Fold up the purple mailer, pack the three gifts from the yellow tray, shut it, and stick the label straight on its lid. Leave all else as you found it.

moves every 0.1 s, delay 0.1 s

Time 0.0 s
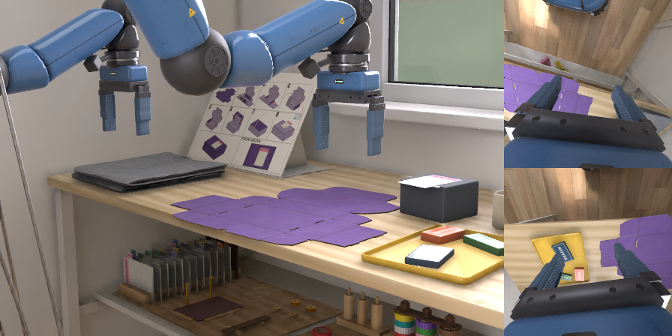C511 R535553570500600500424500565094e476512519 L431552635500600501424500566094e379519579

hold
B502499502
B507496507
B514491514
B521487520
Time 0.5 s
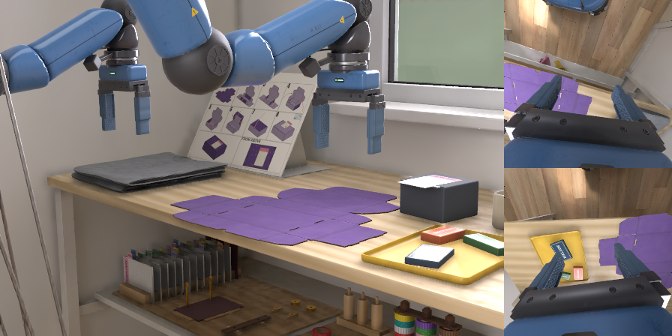C511 R535553572500600500424500565094e477512520 L431552635501600501424500565094e380519580

B526485525
B530483528
R501501501 B531482529
B530483529
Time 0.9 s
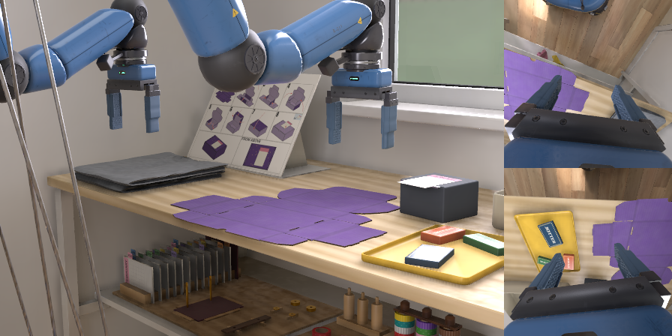C511 R544553589500600500419500558094e488512531 L435552644500600501419500558094e387519583

B527485527
B523487524
B518489518
B511493512
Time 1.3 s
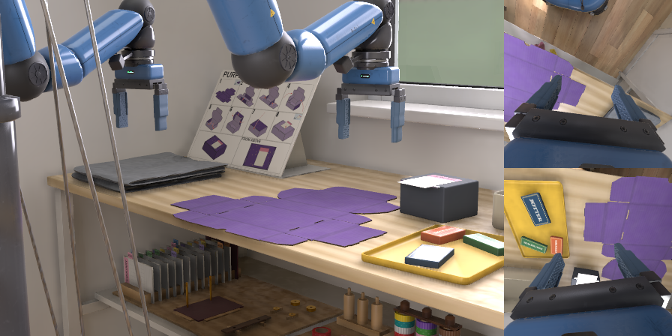C511 R550553606500600500414500551094e500512544 L437552652500600500414500551094e394519588

B505497505
hold
hold
hold
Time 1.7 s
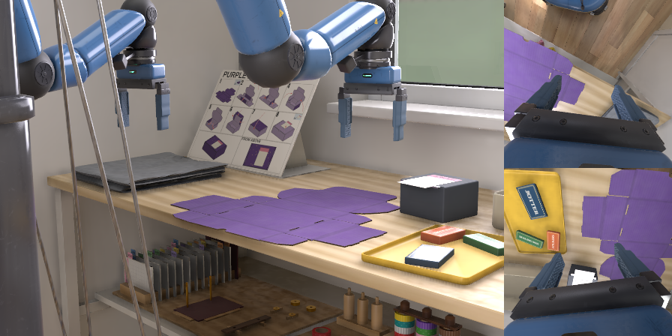C511 R551553609500600500413500550094e502512548 L437552653500600501414500550094e396519589

hold
hold
hold
R500504500e500504500 L500504500e500504500
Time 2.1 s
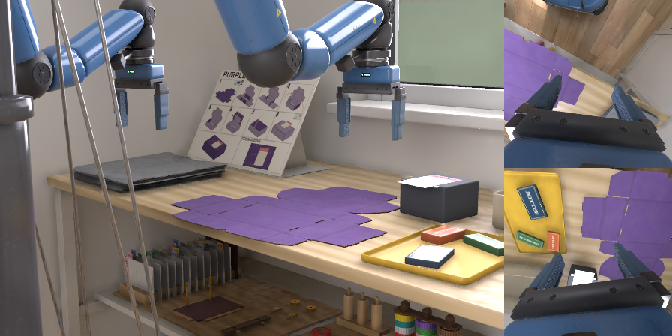C511 R550553609500600500413500550094e502512548 L437552653500600501414500550094e396519589

R499510499e500511500 L499511499e500511500
R499518499e500518500 L499518499e500518500
R500524500e500521500 L500523500e500521499
R500525500e500521500 L500525500e499521499
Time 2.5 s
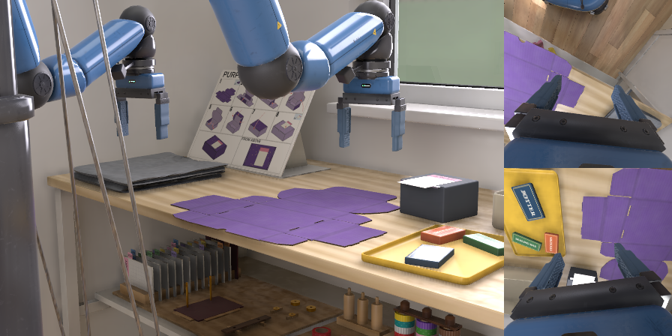C511 R550559609500600500413500550094e502516548 L437559653500600501414500550094e396524589

R500522500e500520500 L500522500e500520499
R500519500e500520500 L500520500e500520500
R500519500e500520500 L500519500e500520501
R500519500e500520500 L500519500e500520500
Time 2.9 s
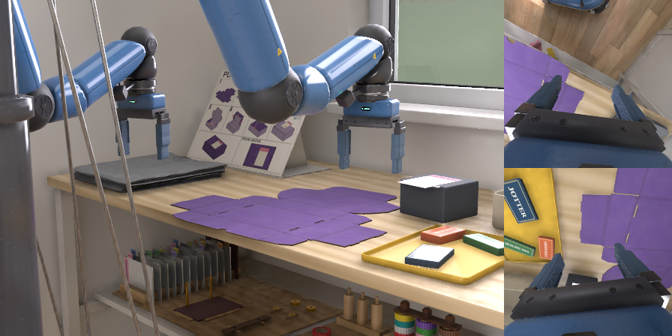C511 R550569609500600500413500550094e502525547 L437569653500600501414500550094e395533588

R500515500e501519501 L500515500e501520501
R500508500e501515501 L500508500e501515502
hold
hold
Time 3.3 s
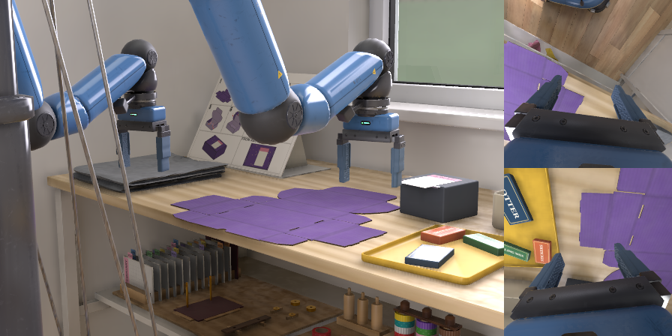C511 R550575609500600500413500550094e502534548 L437574653500600501414500550094e396541589

hold
hold
R497501499500501500460 L502502501501501500460
R485505492502503498460 L513509505504506497460
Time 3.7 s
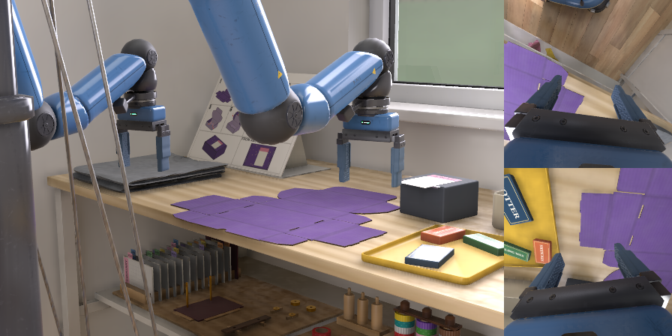C511 R550575609500600500414500550094e502534548 L437574653500600501414500550094e396541589

R471509484504506496460 L525518509508512495460
R459513477506510495500 L532529511510515494500
R453516473507512494460 L532536511510515493460
R452521473507511493460 L522536507507510494460
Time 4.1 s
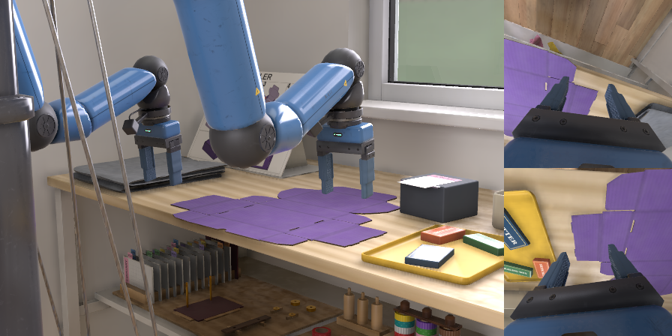C511 R536580601507600507420501560066e491541536 L448584658508599511424499565061e397541588

R457526476506510494460 L510531503504504497460
R472531484504507497460 L504520501502502499460
R487532493502503499470 L501508501501501499460
R496522498 L501502501
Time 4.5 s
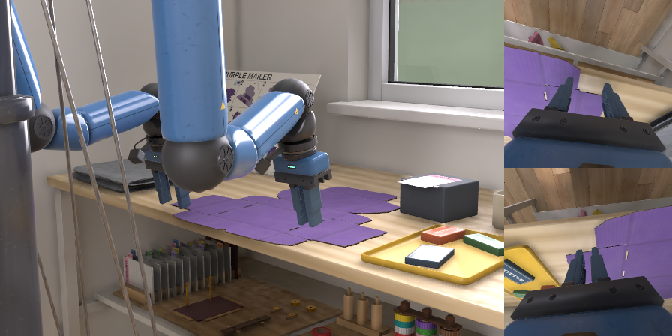C511 R521592592516598513429502570008e476545515 L452595659513598516429498570050e396542586

R499509499 L500501500500500500460
R500502500500500500500 L500500500500500500471
hold
hold
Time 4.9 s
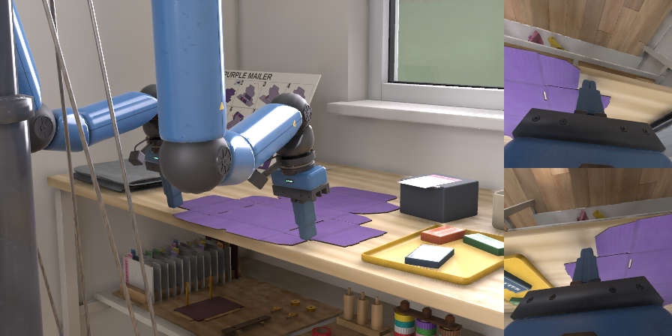C511 R520596592516598513429502570000e475545513 L453596659514598516429498570000e396542586

hold
R499507500 L501507499
R498513500501501500500 L502513498
R495509503 L504509495
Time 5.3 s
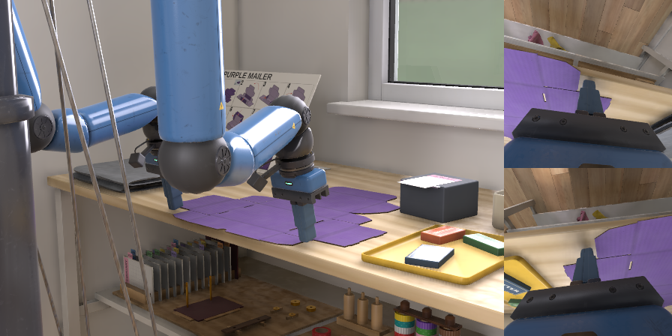C511 R520597592516598513429502570000e475545513 L453597659514598516429498570000e396542586

R493502506500500500500 L506502493
R495500506 L505501495
R498499503 L503499499499500500500
R499495503503500503500 L502495499497500498500
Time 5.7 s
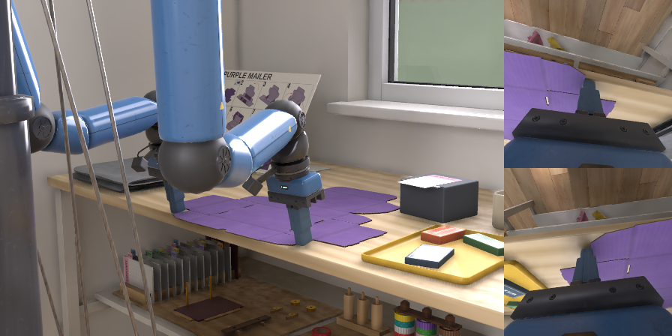C511 R518599593517598513430503571000e475545513 L454599657513598517429497570000e396542585

R498490503506500505500 L502491498495501495500
R496487503509500509500 L503488496491500491500
R494484505512500512500 L506484494488500488500
R489481511512499512500 L511481488488500488500
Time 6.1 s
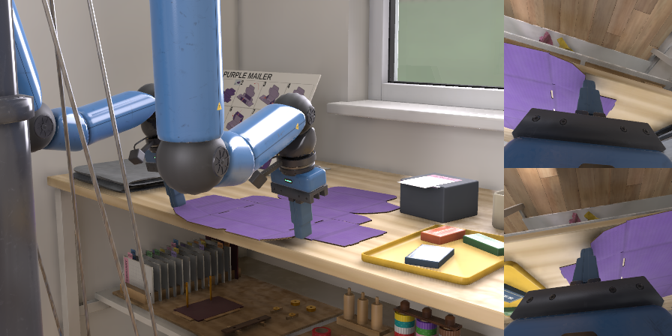C511 R518595594507597522430489571000e475545512 L455595657522597508429510570000e396542587

R483480518511499511500 L517480482489500489500
R477484524510500510500 L524485476489501490500
R476491527510500509500 L526492475490500491500
R476497525508500508500 L525497477492500492500
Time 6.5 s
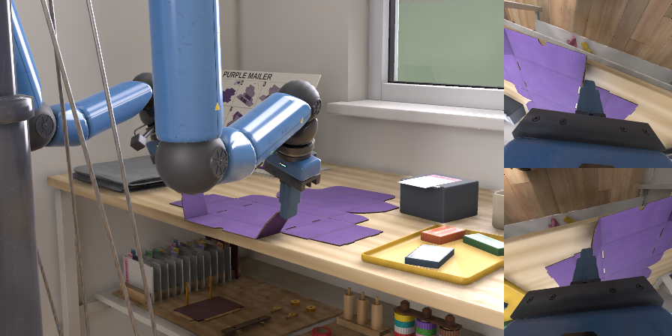C511 R511587600494593535432470568000e474545512 L461588650535593494432530567000e396541588

R477504523506500506500 L523504476494500494500
R479512520504500503500 L521512479497500496500
R482519517502500502500 L517518482
R488521513 L512521487499500499500
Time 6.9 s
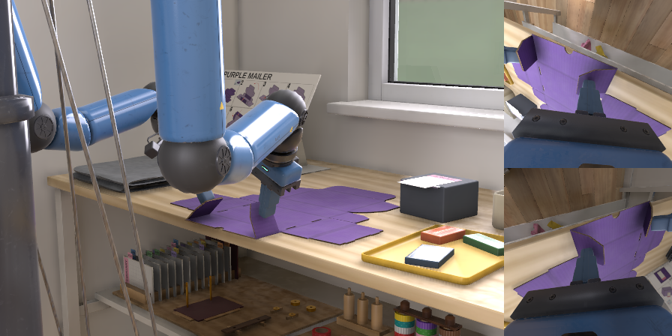C511 R500590612486589544436458564000e475545513 L472591639543589486435541564000e397542586

R492519508 L508520492
R496512504 L504512496
R499501501 L501502498
R499484501499500499500 L501486498501500501500
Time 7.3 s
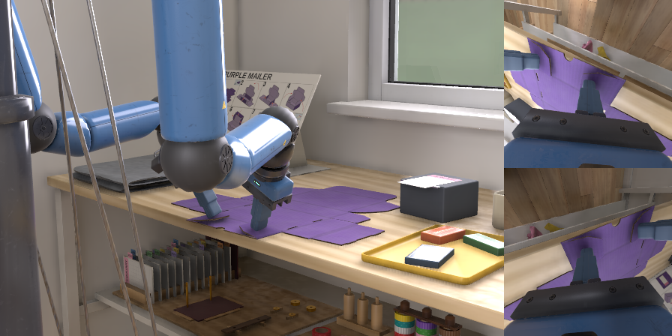C511 R497597615485589544436458564000e476545515 L475596637544589486436542564000e397542585

R502467503498500498500 L502469500502500503500
R513461509498500497500 L508462512502500503500
R525466514498500497500 L515466525503500502500
R543482516498501493500 L517481543507500502500
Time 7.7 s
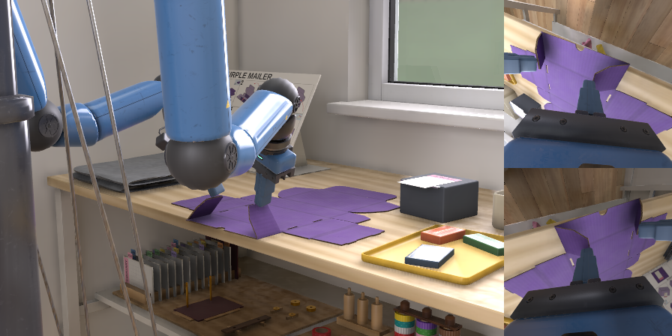C511 R501583617489590542435461565000e477545518 L478583640541590488434538565000e399541586

R558498515498502488500 L515498558512499502500
R565508508497502482500 L508508566518498502500
R567513501497502478500 L501513568522497502500
R566515498497503476500 L499515567524497502500
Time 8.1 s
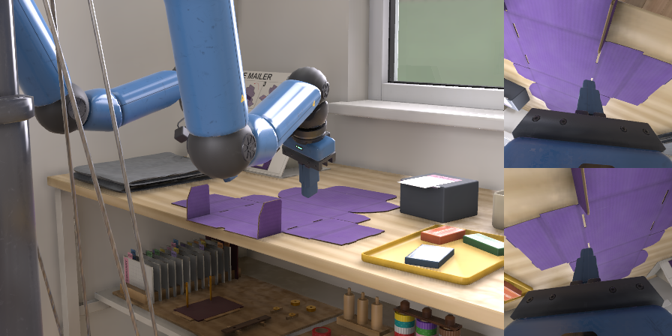C511 R523582622505592539431475568000e484543529 L483582662538592504432525569000e409535598

R564516499497503477500 L500516563523497503500
R549521505498502484500 L505521549516498502500
R532524510499501492500 L510524533509499501500
R517517508500500496500 L507517517
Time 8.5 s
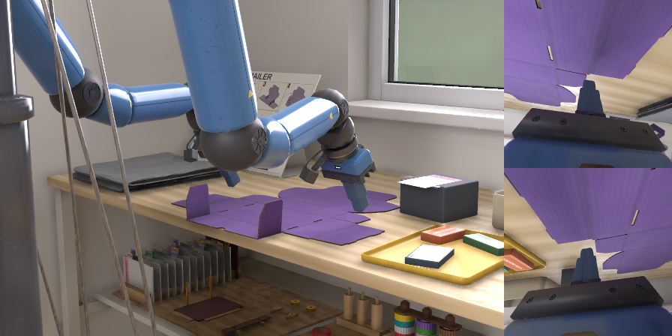C511 R549590623533588535429499570000e488542534 L484590688534588533429501571000e414529607

R506507503 L503507505
hold
hold
hold
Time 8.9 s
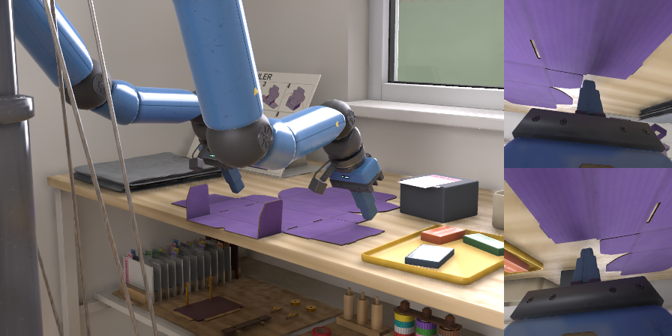C511 R554594625536587535429501570000e490541537 L486595693534587536429498571000e417526611

hold
L500501501
hold
R499502501 L500500502
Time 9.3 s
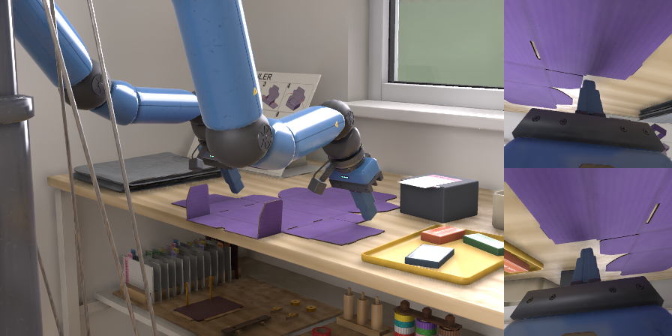C511 R553594625536587535429501570000e490541537 L486595692534587536429498571000e417526610

R498505502500501500500 L500502506501501500500
R497507503 L501506507
R497508504500501500500 L501510503500501500500
R496507506 L503508498
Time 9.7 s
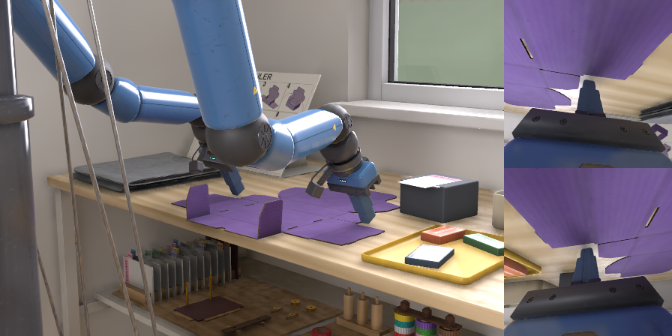C511 R552597626537587534430502571000e490540538 L486597695534587536430498571000e418524613

R494503508 L506503494
R494501507500500500500 L507502493
R497500505 L504501497
R499497503501500501500 L502498499498500498500
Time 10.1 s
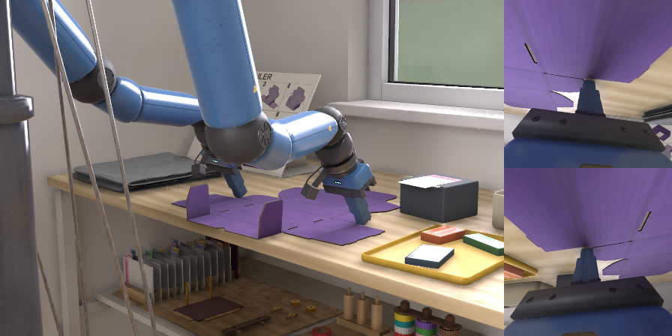C511 R551598628537587533430503572000e490540539 L488598693534587537430497571000e419523613

R498493503504500503500 L501494499496500496500
R497489503508500507500 L502489497493500493500
R497486503511500511500 L504486495489500490500
R493482507512500512500 L508483491488500488500
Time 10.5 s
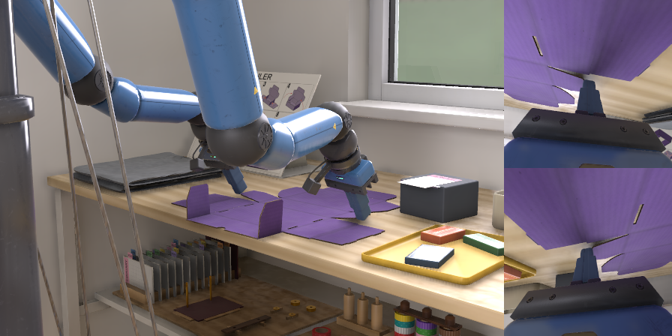C511 R551595629533586538431495572000e490540538 L488595693538587532430505571000e418524613

R486479514512499511500 L514480486489500488500
R480482520511499510500 L520483479489501490500
R475490525510500510500 L525490473489501490500
R476495527509500509500 L525495476491500491500
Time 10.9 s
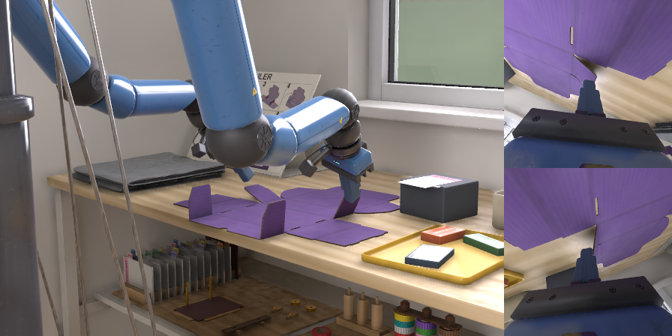C511 R546587633520583552433473569000e490541536 L493587688552583518433527569000e416524614

R477500525507500507500 L524501476493500494500
R478508522504500504500 L521508477495500496500
R481515519502500502500 L518515479497500497500
R485519514 L514519484
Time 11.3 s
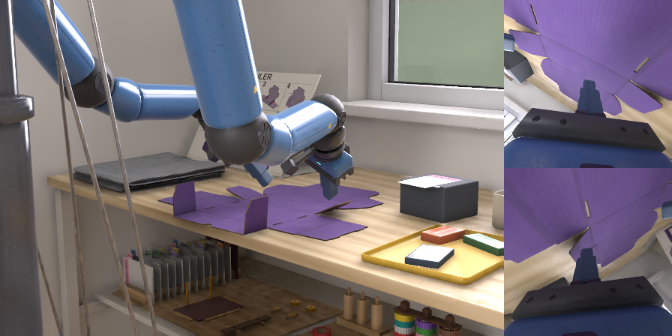C511 R534589646511579560437459566000e490540539 L504589676561579509436542565000e418525611

R489521510 L510520490
R494516506 L506516494
R498506502501499500500
R499493500500499500500 L501492499501500501500
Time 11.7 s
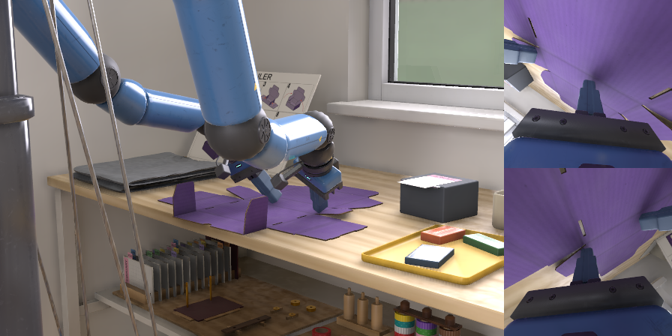C511 R530596650511579561437458565000e489539542 L508596672561579509436542565000e422523611

R500477500498500499500 L500476500502500502500
R497464496498500498500 L495466497502500502500
R492461488498500497500 L488462492502500502500
R491471474496500498500 L474470492502501504500
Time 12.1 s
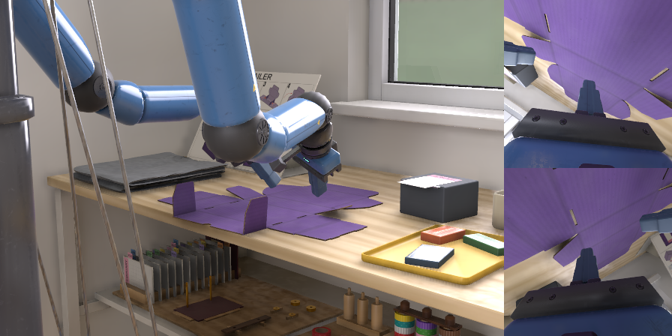C511 R529585648512580559436461566000e489539542 L507585671559580511435539566000e419527607

R494486458493499499500 L458486496502501506500
R506501450489499499500 L450501507502501510500
R522510450485498498500 L450510524502502515500
R533514451483498498500 L452514535502502518500
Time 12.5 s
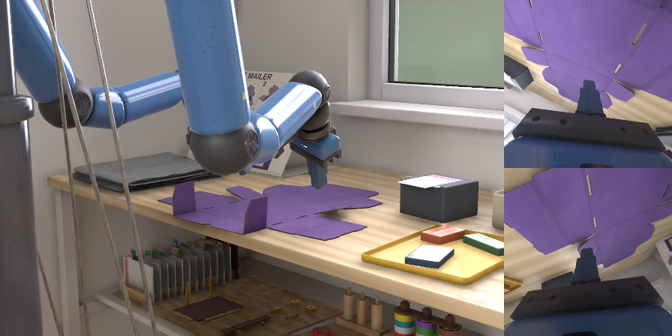C511 R530580630514586549434471569000e485542532 L489580672549586513432529568000e410533601

R537516451482498498500 L452515539502502518500
R536516451481498498500 L452515537502502518500
R533516450481498498500 L451515534502502518500
R523518456485499499500 L457518524502502515500
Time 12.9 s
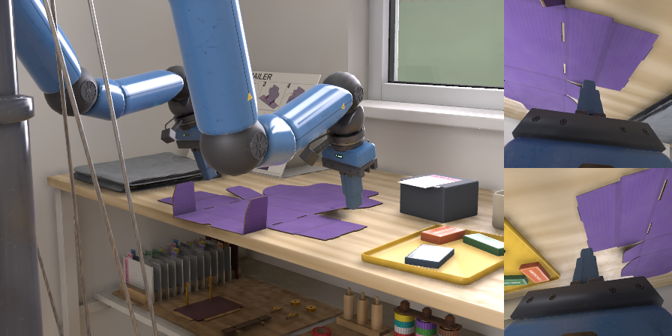C511 R545587609515596525431493572000e488542531 L468587688525596514430508571000e410529611

R507523467491499499500 L469522507501501509500
R498521480 L481519498501500504500
R498511491 L491510497
R500503497499500500500
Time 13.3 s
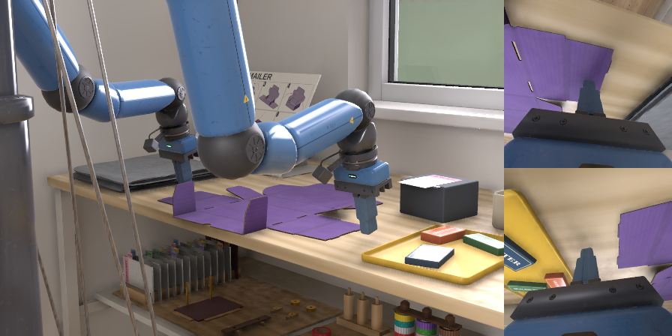C511 R548595596516598514430501571000e487543527 L455595692514598516430498572000e408527614

L500501500
hold
hold
hold
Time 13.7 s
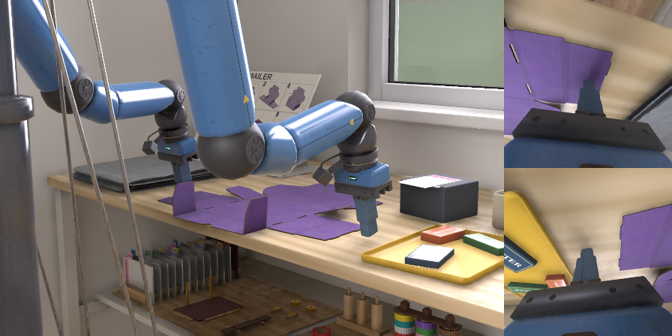C511 R549596596516598513430502571000e487543527 L455596692514598516430498572000e408528613

hold
hold
R499500500 L500499499
hold
hold
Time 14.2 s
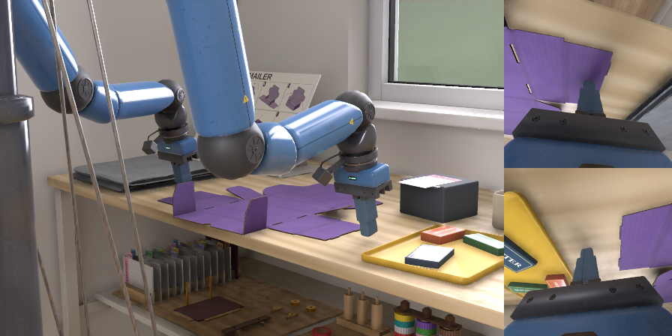C511 R548596596516598513430502571000e487543527 L455596692514598516430498571000e408528613

hold
R498488501 L498489501
R496479505 L494480505
R488485517500499500500 L484485514500499500500
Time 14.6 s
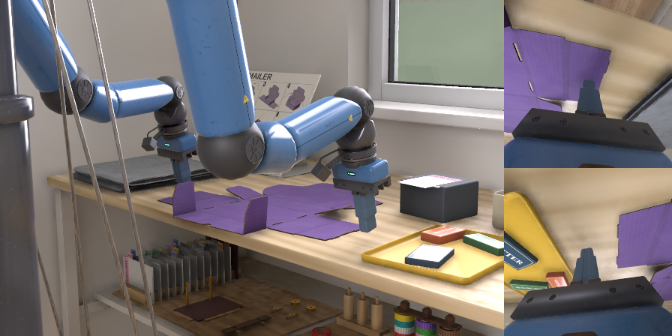C511 R548592597516598513430502572000e487543527 L455592692514598516430498572000e408528613

R481497526 L476496521500498500500
R485509520500499500500 L481509516
R493517510 L491518508
R499513503 L498513502
